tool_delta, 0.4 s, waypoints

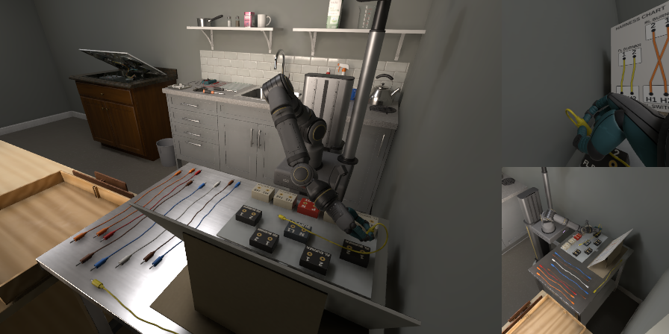R 297 428 442, 86 46 -19, -22 0 -98, 1, tips 15 29 90, 16 48 92, 5 38 53. Base. Camera 621, 1 49 87, 100 -1 0

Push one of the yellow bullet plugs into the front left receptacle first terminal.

R473500514500499500499t502508497i501490494m500500500 B500500500
